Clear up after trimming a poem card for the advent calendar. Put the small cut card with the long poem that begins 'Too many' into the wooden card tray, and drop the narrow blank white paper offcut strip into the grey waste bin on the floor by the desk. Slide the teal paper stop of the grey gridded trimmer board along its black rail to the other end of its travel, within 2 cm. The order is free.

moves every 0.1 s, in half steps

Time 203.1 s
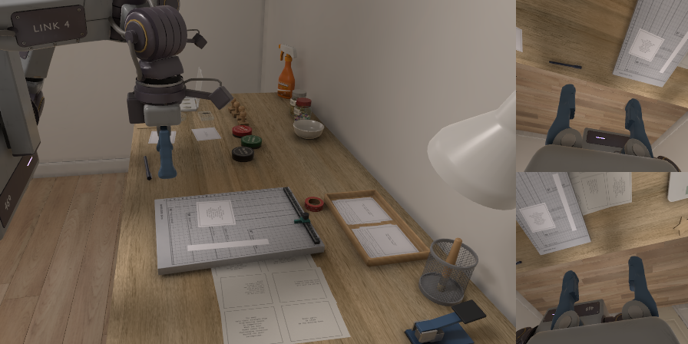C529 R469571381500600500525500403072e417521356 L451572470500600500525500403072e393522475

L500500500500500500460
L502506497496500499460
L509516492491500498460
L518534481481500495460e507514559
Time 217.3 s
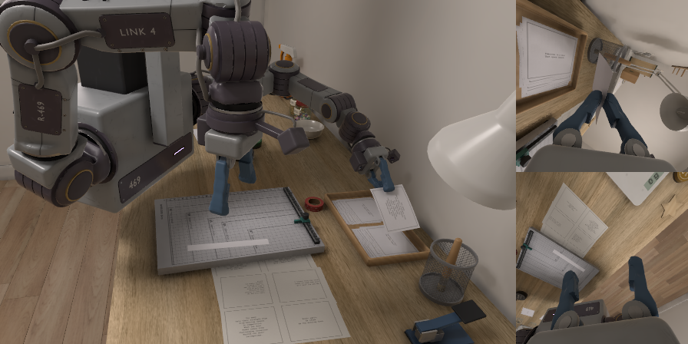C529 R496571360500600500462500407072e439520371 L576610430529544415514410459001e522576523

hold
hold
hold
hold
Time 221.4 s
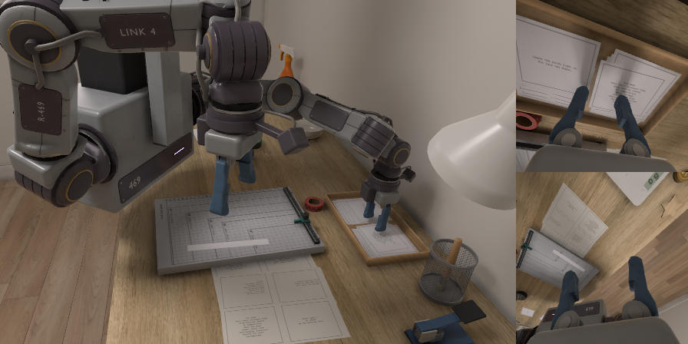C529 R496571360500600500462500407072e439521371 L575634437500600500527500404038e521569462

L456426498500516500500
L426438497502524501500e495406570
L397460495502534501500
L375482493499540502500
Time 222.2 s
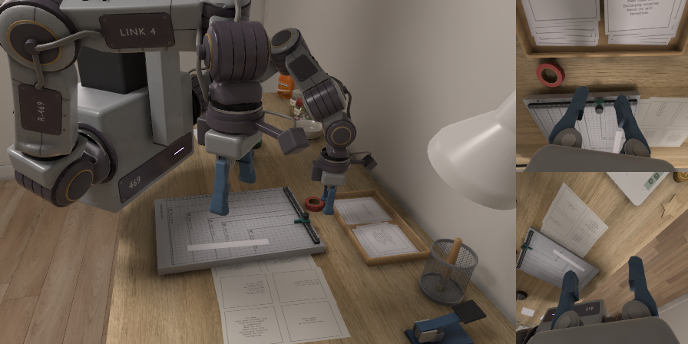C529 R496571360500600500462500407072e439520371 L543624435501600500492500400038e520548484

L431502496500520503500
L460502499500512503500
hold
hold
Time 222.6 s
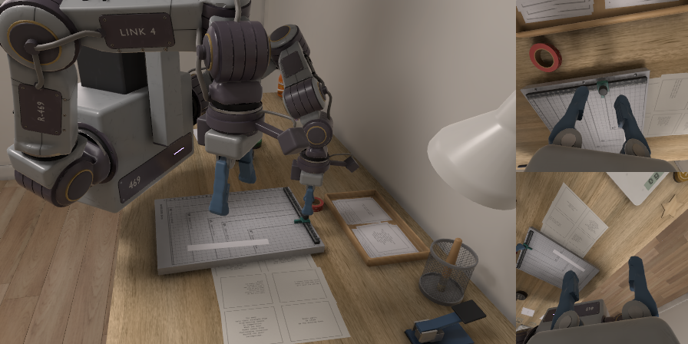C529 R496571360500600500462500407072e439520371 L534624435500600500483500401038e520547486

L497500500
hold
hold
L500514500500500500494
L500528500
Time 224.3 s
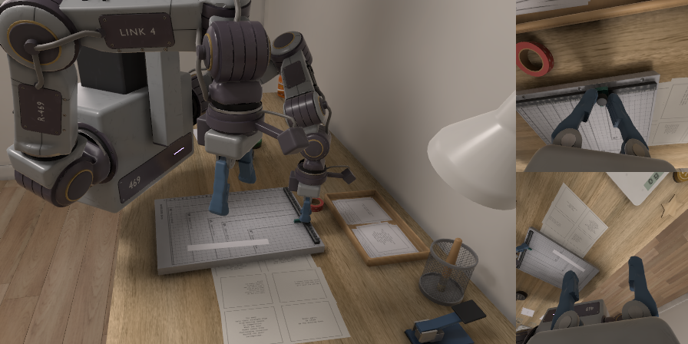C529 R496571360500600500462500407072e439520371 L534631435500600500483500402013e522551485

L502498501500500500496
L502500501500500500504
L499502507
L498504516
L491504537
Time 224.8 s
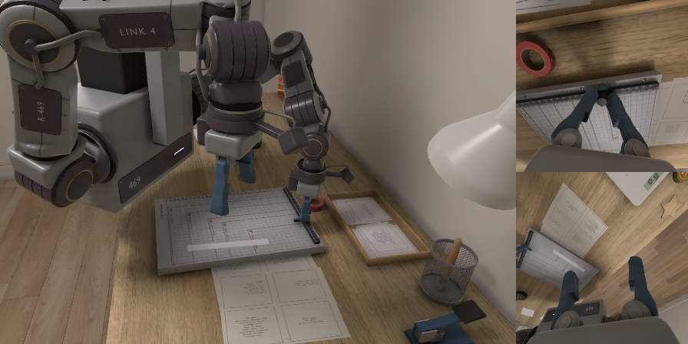C529 R496570360500600500462500407072e439520371 L534631436500600500483500402013e522551486

L487504558
L481504575
L478504585
L477504589
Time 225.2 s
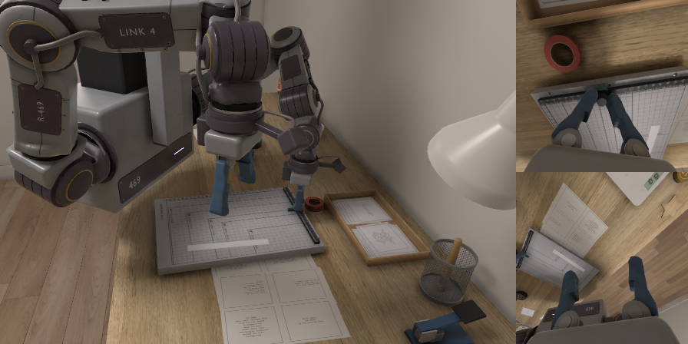C529 R496571360500600500462500407072e439520370 L530631448500600499482499402013e522550496

L477504589e490508587
L477504589e486512586
L478504585e484514582
L481504572
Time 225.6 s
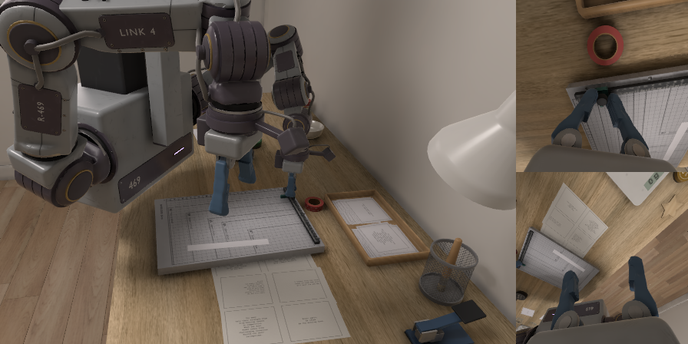C529 R496570360500600500462500407072e439521371 L527631462500600499482499402013e519551511

L486504556
L491504534
L496502518503500500523
hold
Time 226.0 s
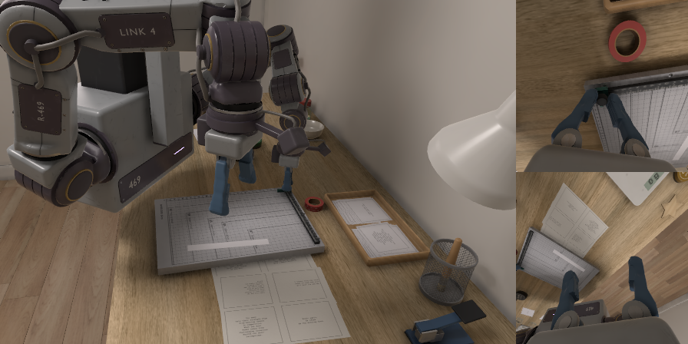C529 R496571360500600500462500407072e439520370 L525631467500600500482500402013e517552518

L500500503
hold
hold
hold
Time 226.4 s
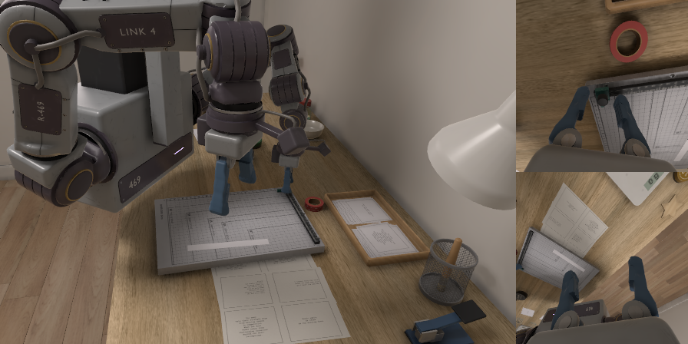C529 R496571360500600500462500407072e439520370 L525631468500600500482500402036e517552518

hold
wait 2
L500482500500506500504
L498462499500514500520
L495442491500524500500
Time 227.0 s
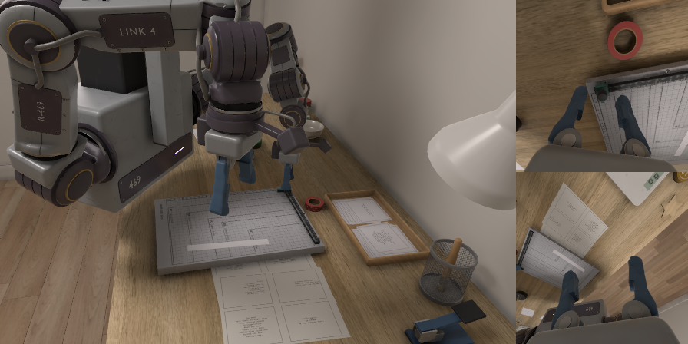C529 R496571360500600500462500407072e439520370 L525627468500600500478500403045e516551518

L486434479500534500500e472450488
L472450458500542500500e476444466
L460472438500546500500e486450443
L451490423500548503500
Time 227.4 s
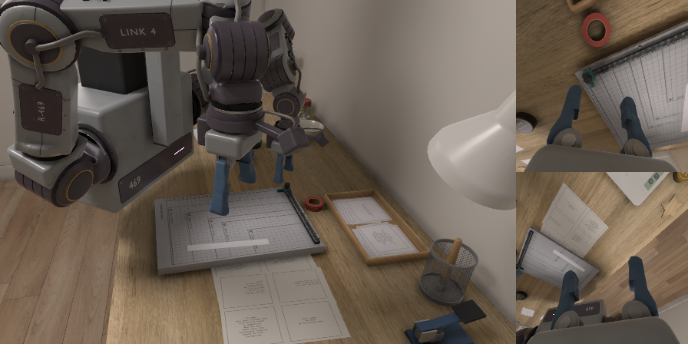C529 R496571360500600500462500407072e439521371 L521619460501600500455501410056e513542513

L446500416500548503500
L446504414500548503500
L444504412499548502500
L443504411499548502500
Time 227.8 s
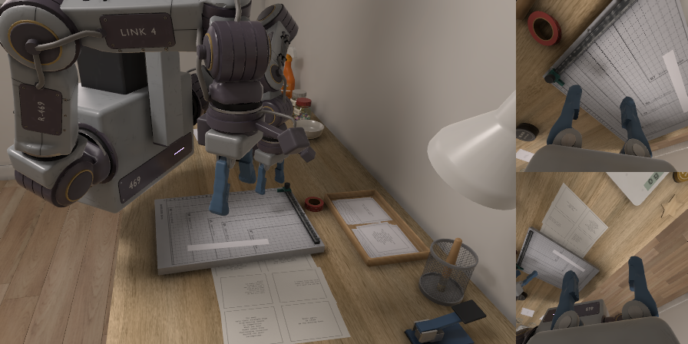C529 R496571360500600500462500407072e440521371 L512620446500600501432501426056e513538499

L443504411499548502500
L443506411499548502500
L444510412499550502500e489502407
L444516412499550502500e486508405
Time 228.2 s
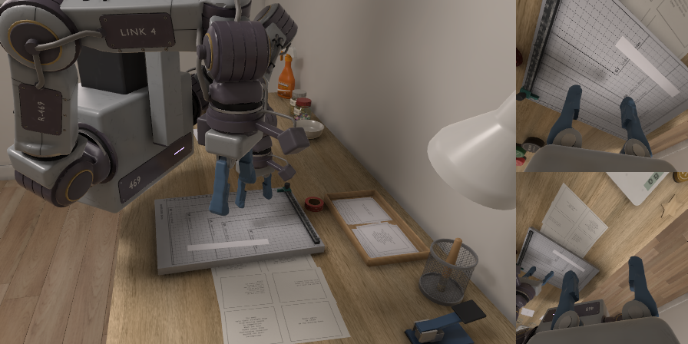C529 R496571360500600500462500407072e440521371 L503621431500600501415501448056e511536483

L444524412499548502500e482514404
L446532414497546500500
L449536419497544500500
L460532435497536500500
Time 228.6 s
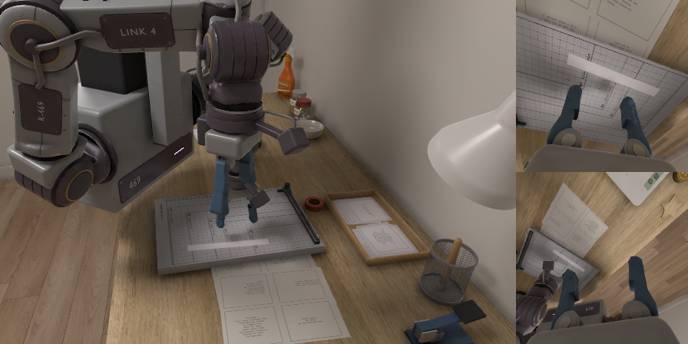C529 R496571360500600500462500407072e440521371 L494626417500600501404500472056e507539467

L471526454499526502500
L483516474
hold
L497502495498502499500
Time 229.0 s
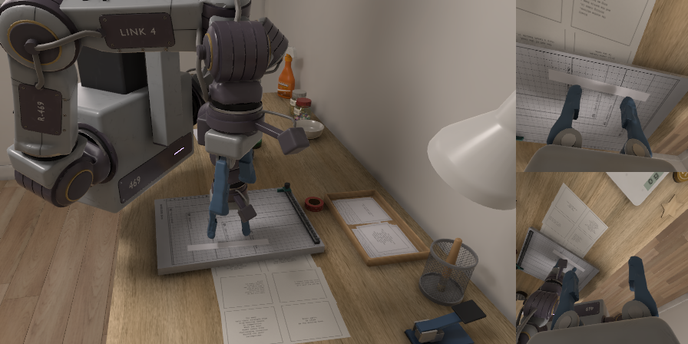C529 R496571360500600500462500407072e440521371 L491628413500600501402500481056e505541460

hold
hold
hold
L500510500
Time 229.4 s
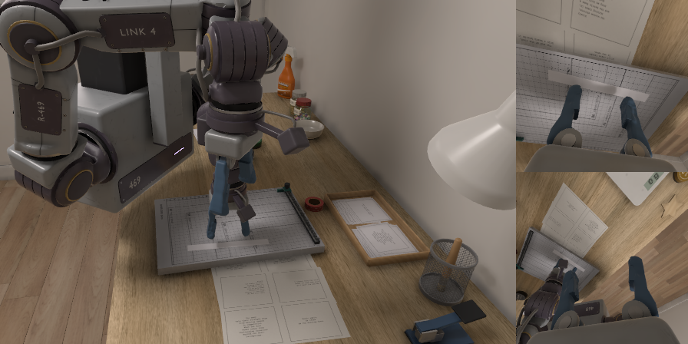C529 R496571360500600500462500407072e439521371 L491628412500600500402500481056e505541460

L502520501500502500500
L503528500
L503528500
L501526498
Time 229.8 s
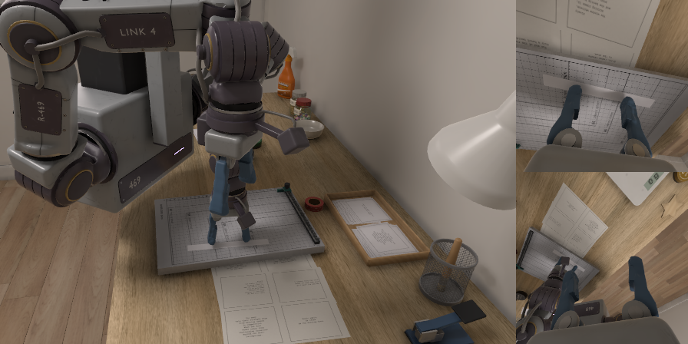C529 R496571360500600500462500407072e439521371 L491633412500600500402500482056e505543458

L500522500
hold
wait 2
L500506500500500500490
L500506500500500500490
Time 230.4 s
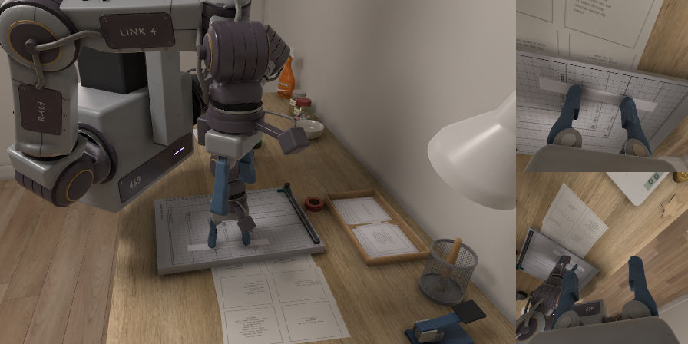C529 R496571360500600500462500407072e439520371 L491634412500600500402500482056e506544458

L500506500500500500490
hold
L499506502500500500490
L499506502500500500490
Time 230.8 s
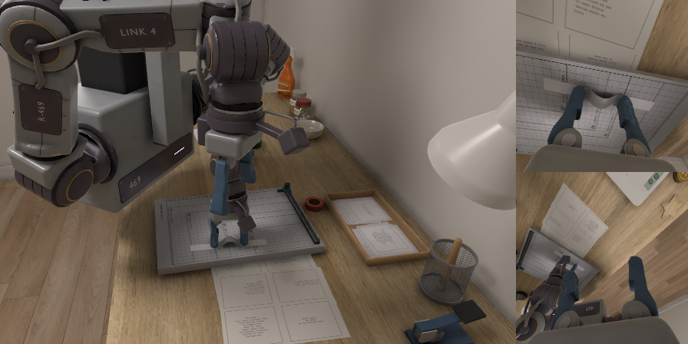C529 R496571360500600500462500407072e439521371 L491634412500600500402500482047e506544458

L499506502500500500490
L499506502500500500490
L499506502500500500490
L499508502502500501490
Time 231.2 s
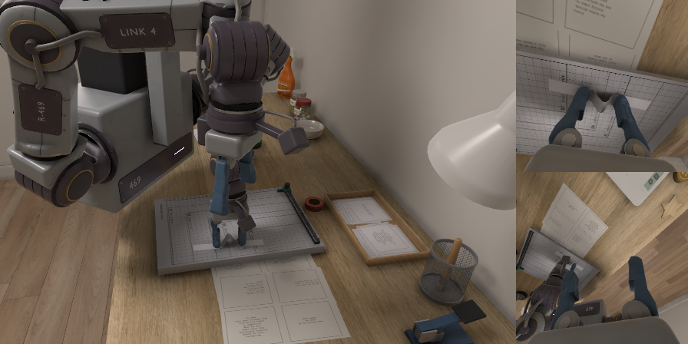C529 R496571360500600500462500407072e439521371 L491634412500600500402500482033e506544458

L499508502502500501490
L499506502500500500490
L499506502500500500490
L499506502500500500491
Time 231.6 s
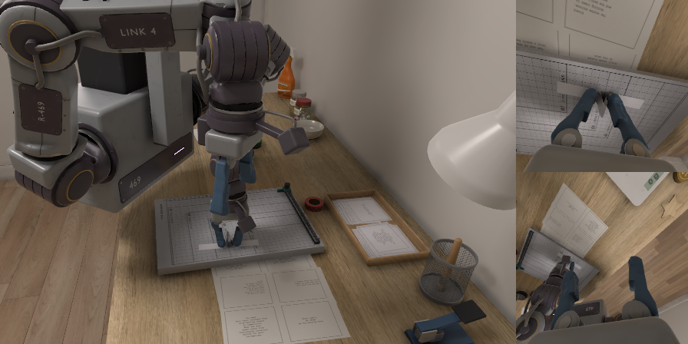C529 R496571360500600500462500407072e439521371 L491634412500600500402500482013e506544458

L499506502500500500493
L500504500500500500495
hold
hold
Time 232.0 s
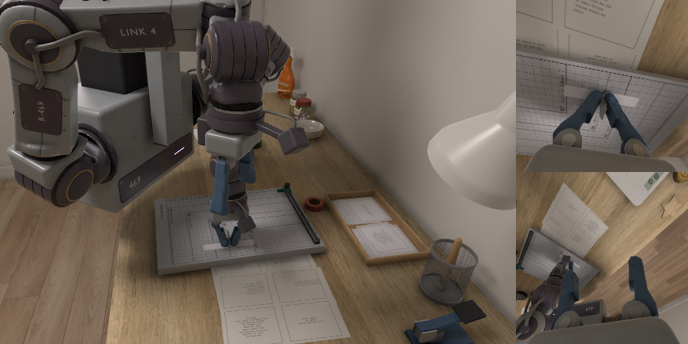C529 R496571360500600500462500407072e439521371 L491634412500600500402500482002e506544458

hold
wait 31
L500494503
L502476504
L508448506
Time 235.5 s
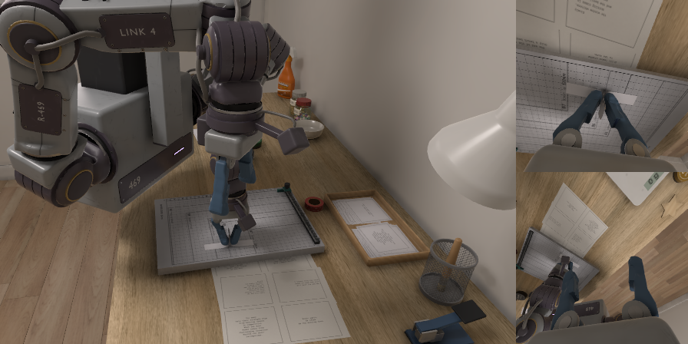C529 R496571360500600500462500407072e439521371 L492632413500600500402500482001e506543458

L514416511
L523394519e488448560
L536382531e487446574
L552386547e490450584
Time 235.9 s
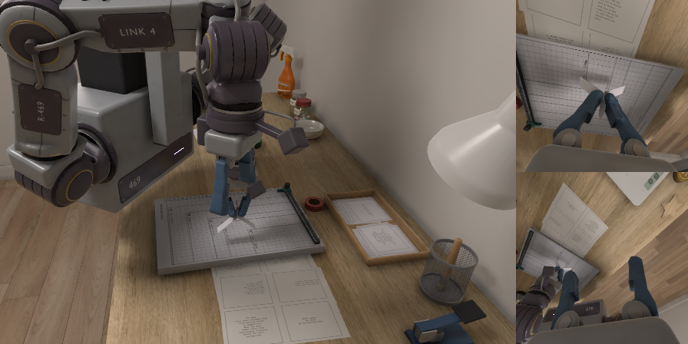C529 R496571360500600500462500407072e439520371 L496615416500600499402500482001e504535468

L568398559
L579410571
L585418576
L587422577
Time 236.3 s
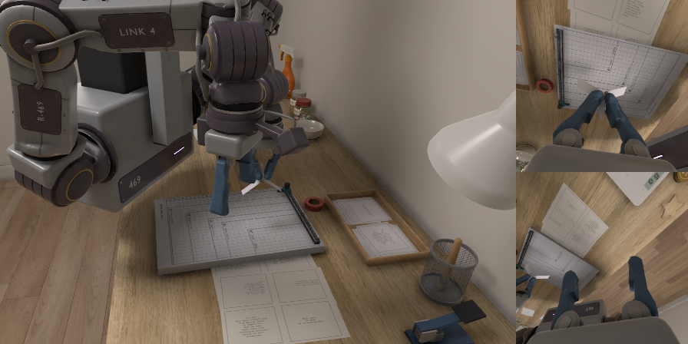C529 R496571360500600500462500407072e439520370 L509600428500600499402500482001e502528483

L584426574
L573436563
L555452549
L536470531
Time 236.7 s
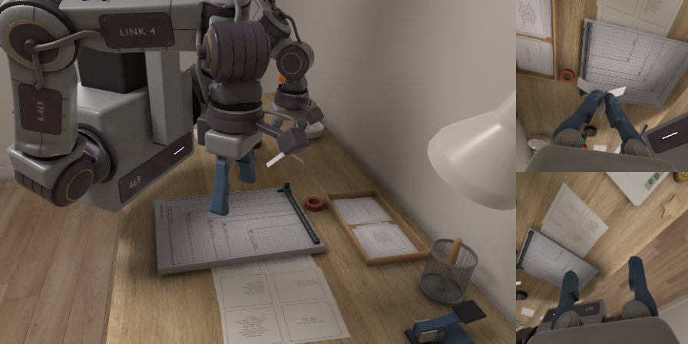C529 R496571360500600500462500407072e439520370 L521589438499600499402499482001e498525492

L519484518
hold
hold
hold
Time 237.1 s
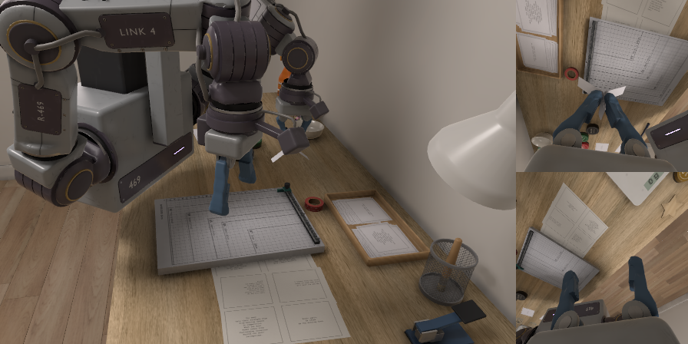C529 R496571360500600500462500407072e439520370 L522588439500600500402500482001e497524493

hold
hold
hold
hold
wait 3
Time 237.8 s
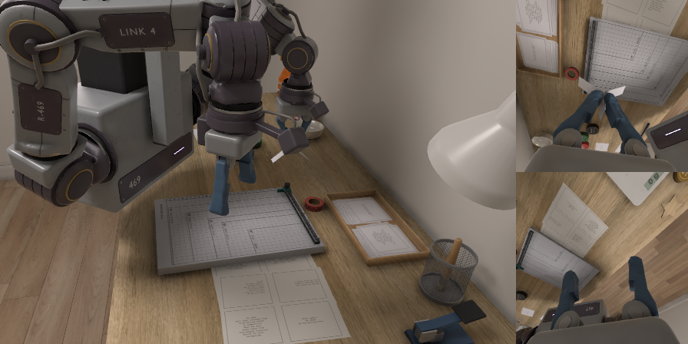C529 R496571360500600500462500407072e439520370 L522588439500600500402500482001e497524493

hold
hold
hold
hold
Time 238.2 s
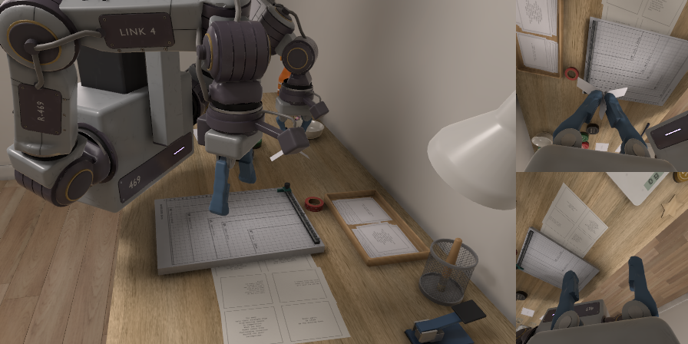C529 R496571360500600500462500407072e439520370 L522588439500600500402500482001e497524493

hold
hold
hold
hold
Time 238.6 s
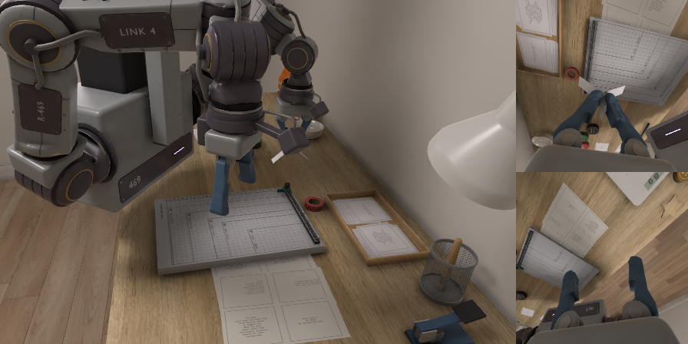C529 R496571360500600500462500407072e439520370 L522588439500600500402500482001e497524493

hold
hold
hold
hold
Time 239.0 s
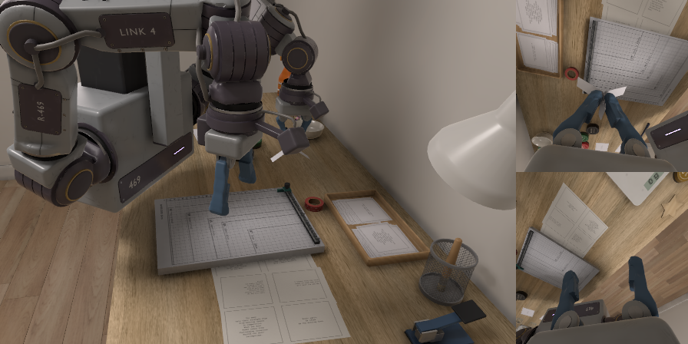C529 R496571360500600500462500407072e439520370 L522588439500600500402500482001e497524493

hold
hold
hold
hold
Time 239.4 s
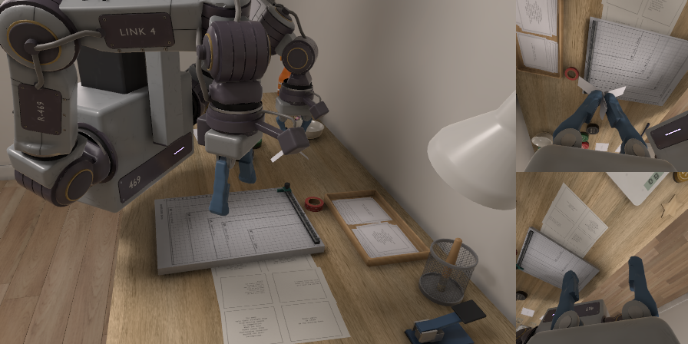C529 R496571360500600500462500407072e439520370 L522588439500600500402500482001e497524493

hold
hold
hold
hold
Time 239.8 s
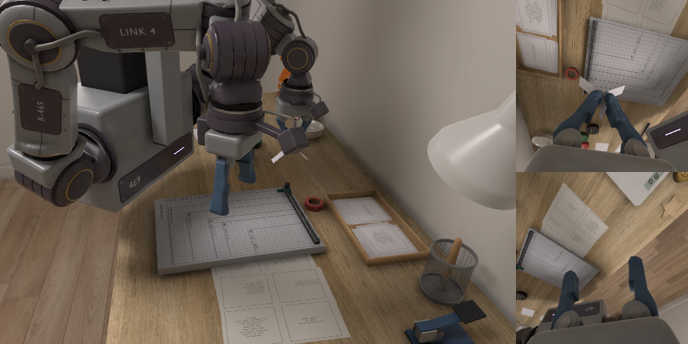C529 R496571360500600500462500407072e439520370 L522588439500600500402500482001e497524493

hold
hold
hold
B499501500
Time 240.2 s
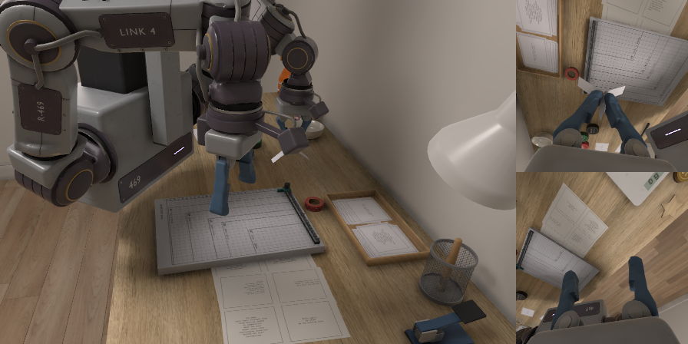C529 R496570360500600500462500407072e439520370 L522588439500600500402500482001e497524493

B496504500
B493508499
B491512498
B489515498
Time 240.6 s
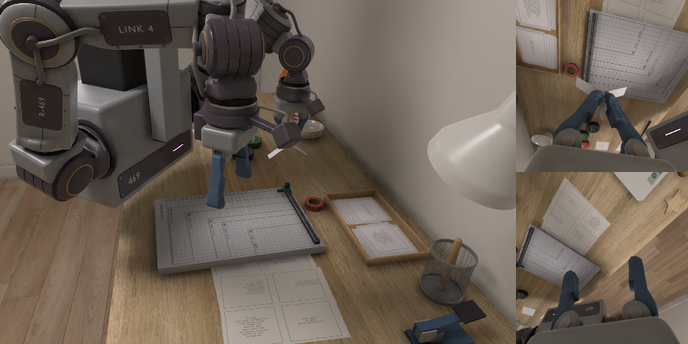C529 R494570364500600500462500408072e438520374 L521588444500600500402500482002e496524496

B486518498
B483522498
B480525497
B478528497
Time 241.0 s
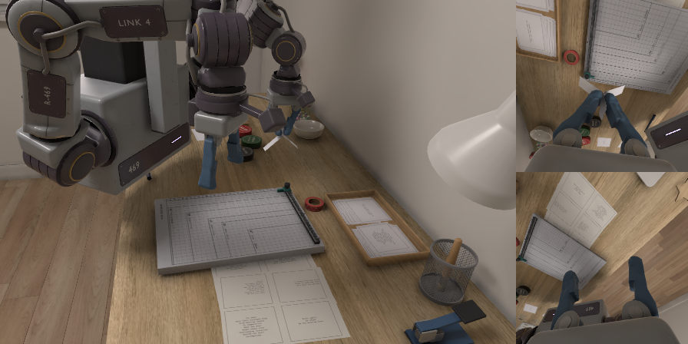C529 R490570376500600500461500408072e434520386 L517588455500600500401500483002e493524507

B476531496
B474534496
B472536496
B470539495
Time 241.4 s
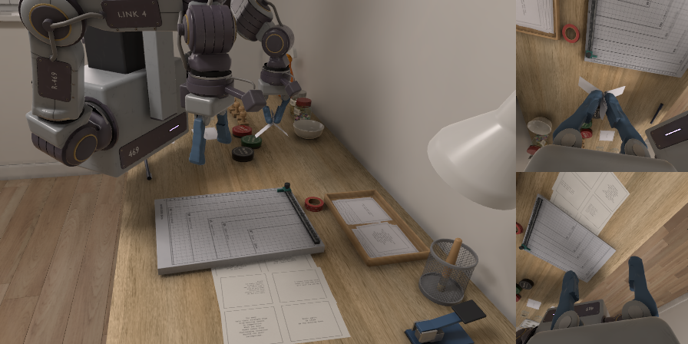C529 R484570394500600500460500408072e429520404 L512588473500600500401500484002e489524525

B467542495
B465544495
B464546494
B463548494
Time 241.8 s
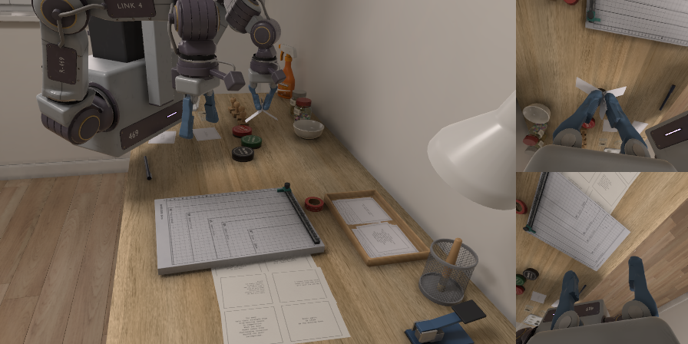C529 R476570418500600500458500409072e421520427 L506588496500600500401500486002e484524547

B461550494
B460552494
B459554494
B457555494
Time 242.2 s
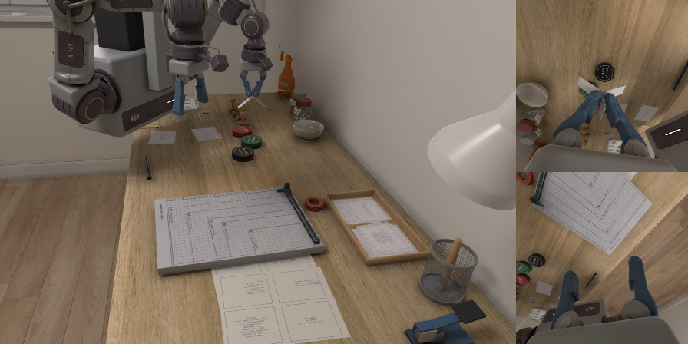C529 R468570445500600500457500410072e413520455 L499588523500600500401500488002e478524574

B456556493
B456557493
B456558493
B455558493
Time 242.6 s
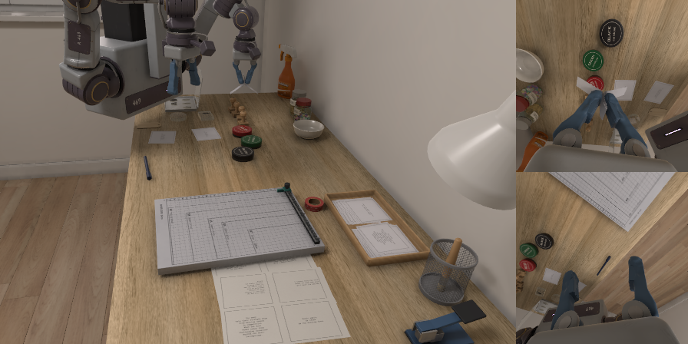C529 R460570475500600500455500411072e405520487 L493588552500600500401500490002e472524604

B454558493
B454559493
B455559493
B455559493
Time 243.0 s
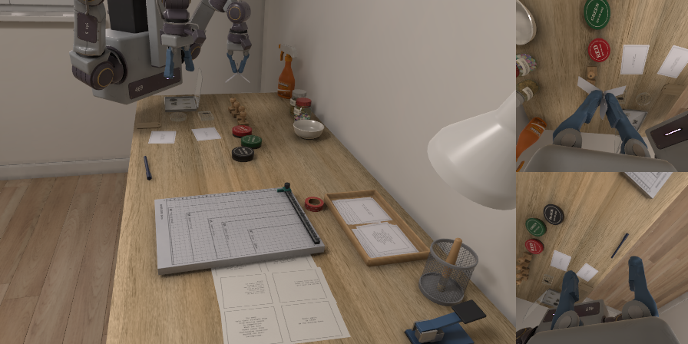C529 R452571507500600500453500412072e397520519 L486588583500600500400500492002e467524635

B455558493
B456557493
B456556493
L501500498 B457555493
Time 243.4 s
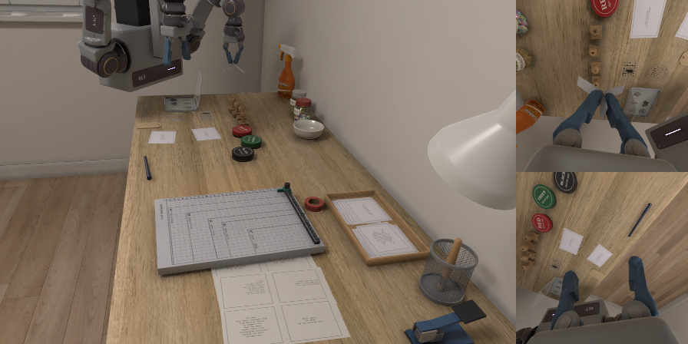C529 R444570537500600500451500413072e390520551 L480588613500600500400500494001e462524665

B458554494
B459553494
B461551494
B462549494
